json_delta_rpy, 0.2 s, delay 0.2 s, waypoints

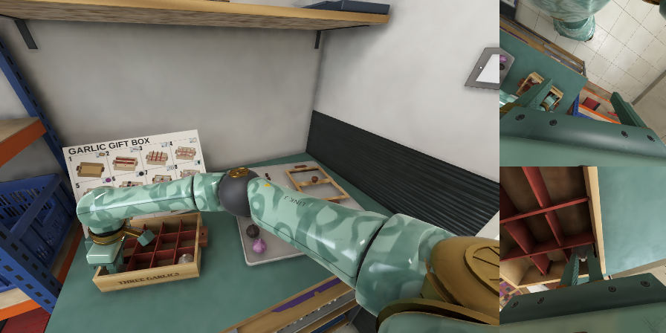R 603 21 53, 12 18 -98, -86 51 -1, 17. L 311 155 417, 0 0 -100, 0 100 0, 110. Base. Head -40 32. Camera 160 -58 533, 65 -55 -53, -65 -76 0

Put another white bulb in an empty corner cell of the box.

{"right": {"position": {"x": -5.1, "y": -40.0, "z": 33.1}, "rotation": {"roll": 0.8, "pitch": -0.6, "yaw": -6.3}}, "left": {"position": {"x": -0.3, "y": -0.8, "z": -0.1}}, "base": {"forward": 0.0, "left": 0.1, "turn_left": 0.0}, "head": {"pan": 0.3, "tilt": 0.2}}
